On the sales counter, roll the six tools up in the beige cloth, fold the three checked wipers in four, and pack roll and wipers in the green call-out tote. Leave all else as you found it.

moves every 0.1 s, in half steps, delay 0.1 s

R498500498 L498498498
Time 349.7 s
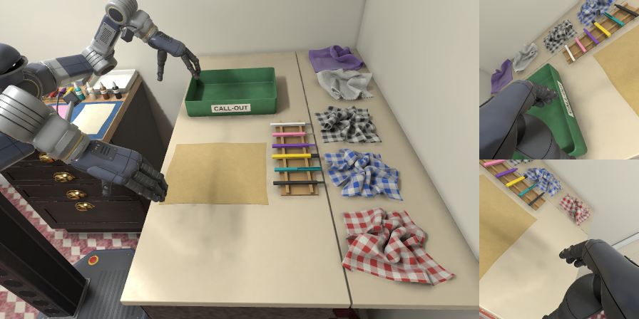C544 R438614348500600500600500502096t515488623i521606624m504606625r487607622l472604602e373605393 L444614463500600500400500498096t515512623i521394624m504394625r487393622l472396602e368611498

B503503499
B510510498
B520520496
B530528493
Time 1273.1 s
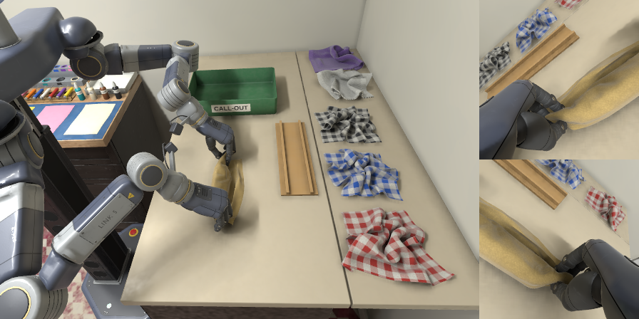C544 R475656359499600506600500504000t517547621i523558627m504553625r488548622l473550610e398630299 L476656410499600494401499512000t517451621i524440627m503452623r487453622l472450609e445612496

R498490502 L498490500
R498490502502498500500 L498490500500502500500
R498488502502496500500 L498488500498502500500
R498488502 L498488500498504500500
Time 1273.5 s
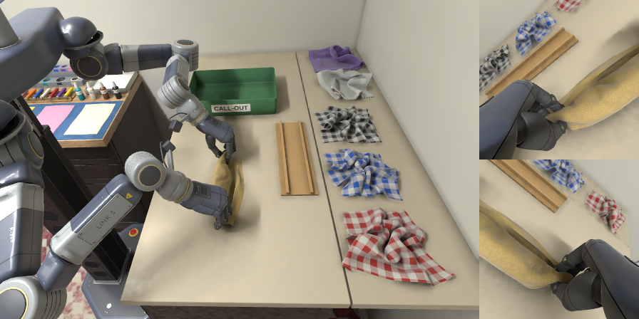C544 R474654359500600507600500507000t517547621i523558627m504553624r488548622l473550610e398629298 L477654410498600493401500515000t517451621i524440627m503452623r488453622l472450609e445611496

R498488504502498500500 L498490500498504500500
R498488504502496500500 L498488500498502500500
R498490502502496500500 L498488500498502500500
R498490502e504490496 L498488500498504500500
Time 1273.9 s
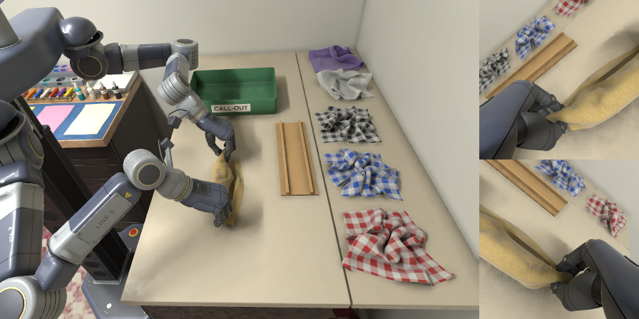C544 R475652360500600508600500509000t517547621i523558627m504553624r488548622l473550610e399629298 L477652409498600491401500517000t517451621i524440627m503452623r488453622l472450609e445611497

R498488502502498500500 L498490500
R498488504 L498490500498502500500
R498492502502498500500 L498492500498502500500
R498494502 L498494502
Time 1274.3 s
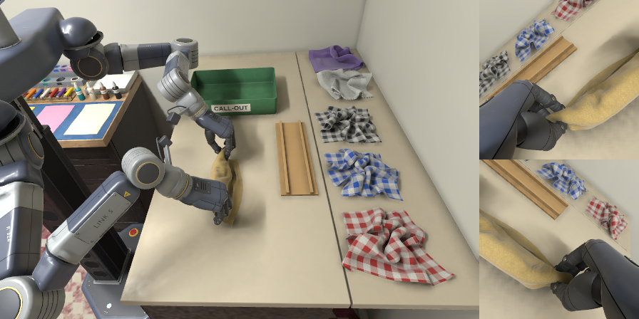C544 R474650360499600510599500511000t517547621i523558627m504553624r488548622l473550610e399627298 L477650409498600490402500519000t517451621i524440627m503452623r488453622l472450609e445610497

L498494502
hold
R498498502
L498500500
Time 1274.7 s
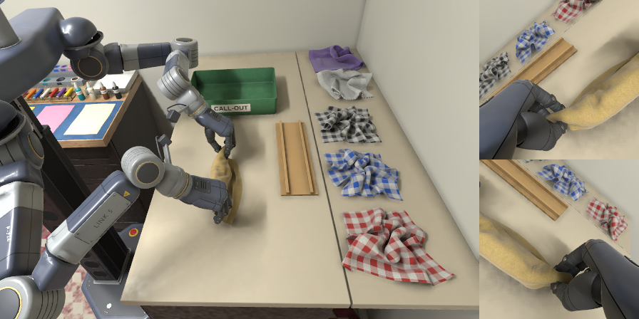C544 R474649360499599510599500511000t517547621i523558627m504553624r488548622l473550610e399627297 L477649409498599490402500519000t517451621i524440627m503452623r488453622l472450609e445610498

hold
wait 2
R498496502 L498496502
R498494502 L498494502
R498492502500498500500 L498492502498502500500
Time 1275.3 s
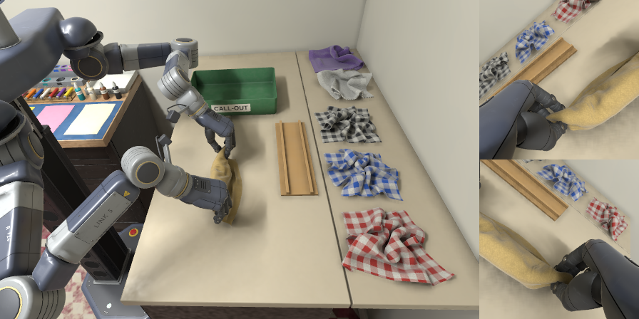C544 R475649360499599510599500511000t517547621i523558627m504553624r488548622l473550610e399627297 L477649409498599490402500519000t517451621i524440627m503452623r488453622l472450609e445610498

R498488500 L498490502
R500486500 L498488500e502488500
R500486502 L498484500
R498484502502500500500 L498484500
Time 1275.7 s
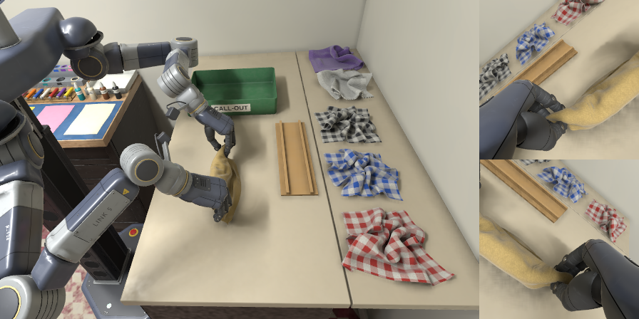C544 R475647360499599510599500512000t517547621i523558627m504553624r488548622l473550610e400626297 L477647409498599489402500520000t517451621i524440627m503452623r488453622l472450609e445609498

R498484502 L498484502
R498484502500498498500 L498484502498502500500
R498484502 L498484502
R498482502502500500500 L498484502
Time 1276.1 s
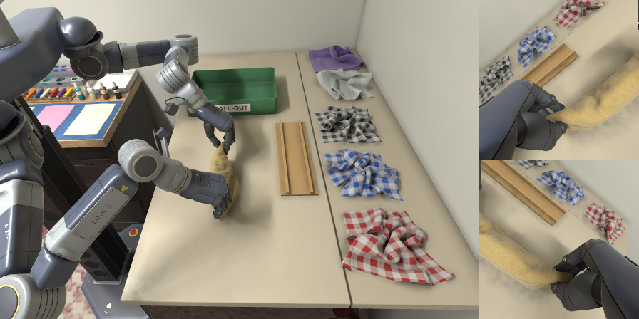C544 R475644360499599511599499513000t517547621i523558627m504553624r488548622l473550610e401624297 L477644409498599489402500521000t517451621i524440627m503452623r488453622l472450609e445607498

R500484502 L498484500
R500484500500498500500 L500484500
R498484502500498500500 L500484500500502500500
R498486502 L498486502
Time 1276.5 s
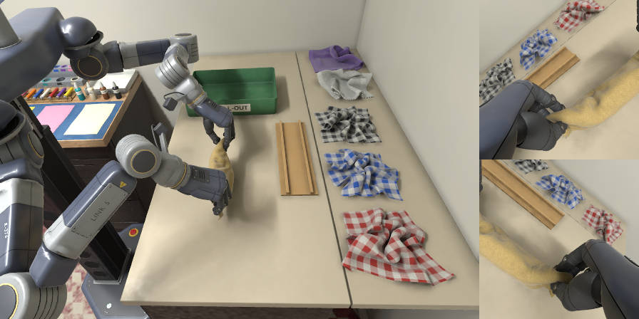C544 R475640360499599512599500513000t517547621i523558627m504553624r488548622l473550610e402622297 L477640409498599488402500521000t517451621i524439627m503452623r488453622l472450609e445606498

R498488502 L498488502
R498492502 L498492502
R498494502 L498494502
hold
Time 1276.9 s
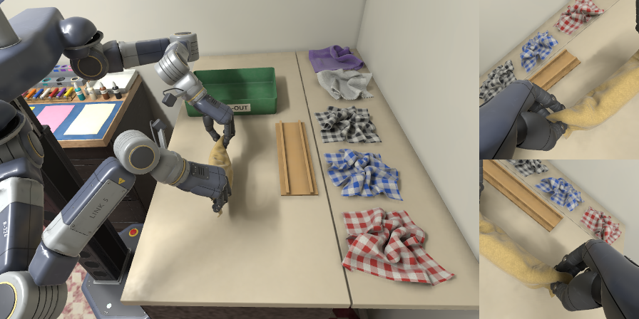C544 R475638360499599512599500513000t517547621i523558627m504553624r488548622l473550610e403621297 L477638409497599488402500522000t517451621i524439627m503452623r488453622l472450609e445605498

L498498502498500500500
hold
hold
hold
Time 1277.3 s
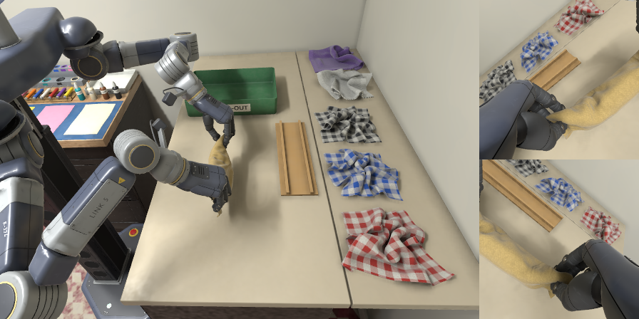C544 R475638360499599512599500513000t517547621i523558627m504553624r488548622l473550610e403621297 L477638409497599488402500522000t517451621i524439627m503452623r488453622l472450609e445605498

R498498502
R498498506 L498500504
R500498510 L500498510
R499498518e514490503 L499498518
R499498524 L499498524e489496522
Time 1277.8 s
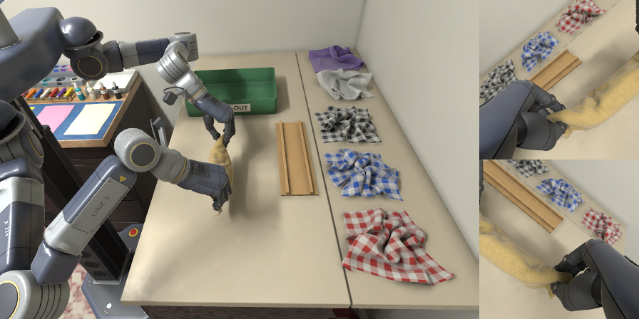C544 R475638362499599512599500513000t517547621i523558627m504553624r488548622l473550610e404621297 L477638410497599488402500522000t517451621i524439627m503452623r488453622l472450609e445605499

R501498530 L501498530
R501498534 L503498534
R501498534 L503500536
R501498536502500500500 L501498536
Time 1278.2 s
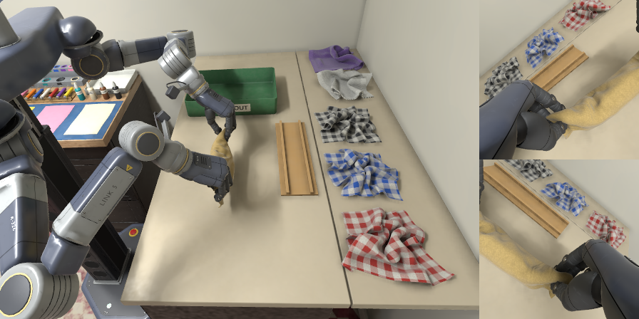C544 R476638368499599512599500513000t517547621i523558627m504553624r488548622l473550610e408619299 L478638417498599488402500522000t517451621i524439627m503452623r488453622l472450609e442605504

R503498536 L501498534
R503498536 L501498534
R501496534 L501498534
R501496534 L503498534e481500523
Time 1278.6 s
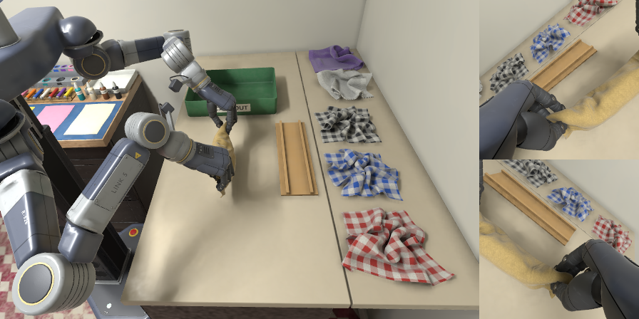C544 R477638376499599513599500513000t517547621i523558627m504553624r488548622l473550610e415618302 L479637424497599488402500522000t517451621i524439627m503452623r488453622l472450609e437607511

R501498534e529488517 L503498534e479498525
R501498534 L501498536
R501498534 L501498536
R501498536 L501498534
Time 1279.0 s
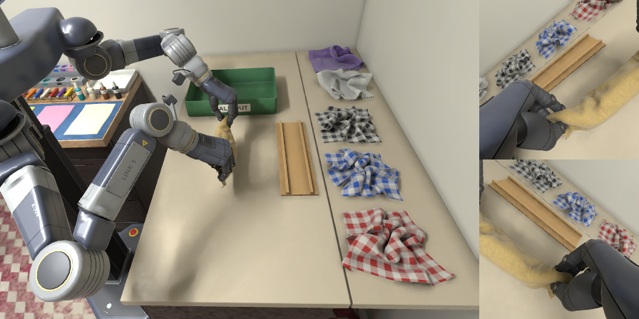C544 R477637385499599513599500513000t517547621i523558627m504553624r488548622l473550610e422616308 L479637433497599488402500522000t517451621i524439627m503452623r488453622l472450609e431608518

R503498534 L503498534
R503500532 L503500532
R503502528 L503502528
R505504524 L505504524
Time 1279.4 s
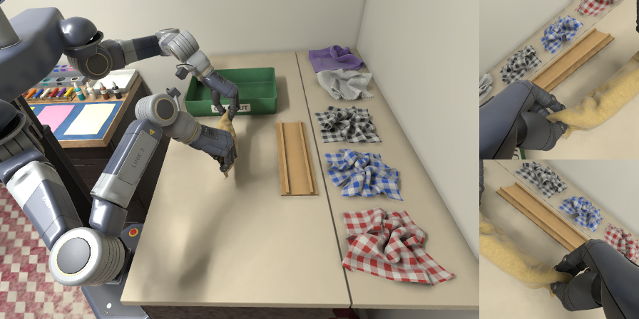C544 R478637392498599513599500513000t517547621i523558627m504553624r488548622l473550610e427615311 L480638440497599488402500522000t517451621i524439627m503452623r488453622l472450609e427609521

R507506518 L507508518e490498508
R507510514 L509510514e492502506
R510510512 L510510512e494508502
R510510510500500500500 L510512510e498504498
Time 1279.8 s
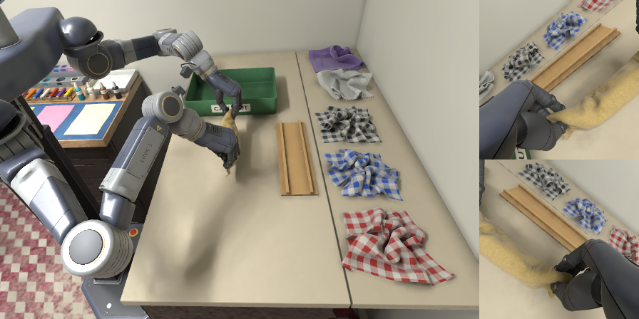C544 R480639396498599513599500513000t517547621i523558627m504553624r488548622l473550610e430616315 L483640444497599488402500522000t517451621i524439627m503452622r488453622l472450609e424610524

R512512506 L512512506e500504498
R514512505 L514510505502500500500e504506496
R514510503 L516510503e506506494
R516508499 L516508499
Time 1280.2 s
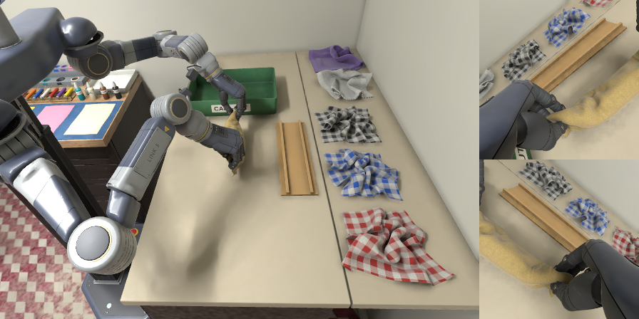C544 R484642397498599512599500513000t517547621i523558627m504553624r488548622l473550610e431616317 L486642445497599489402500522000t517451621i524439627m503452622r488453622l472450609e423612524

R516508499 L516508499
R516510499e504496504 L514508499500498498500
R516508499 L516508499
R516508497498502498500 L516508499
